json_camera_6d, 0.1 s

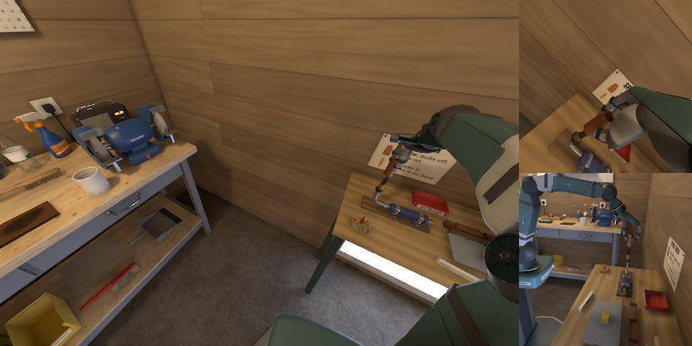R 464 -23 591, 0 75 66, 48 -58 66, 15, tips 16 33 123, 25 66 126, 6 59 124. Base. Camera 583, 0 -75 -66
{"arm": {"position": [0.464, -0.023, 0.591], "rotation": [-0.878, -0.314, 0.361, 0.479, -0.578, 0.661], "gripper": 0.015, "thumb": [0.016, 0.033, 0.123], "index": [0.025, 0.066, 0.126], "middle": [0.006, 0.059, 0.124]}, "base": [0.000, 0.000, 0.000]}

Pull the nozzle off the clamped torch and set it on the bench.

{"arm": {"position": [0.464, -0.025, 0.590], "rotation": [-0.878, -0.315, 0.360, 0.478, -0.577, 0.662], "gripper": 0.000, "thumb": [0.020, 0.066, 0.108], "index": [0.021, 0.042, 0.117], "middle": [0.006, 0.048, 0.119]}, "base": [0.000, 0.000, -0.001]}
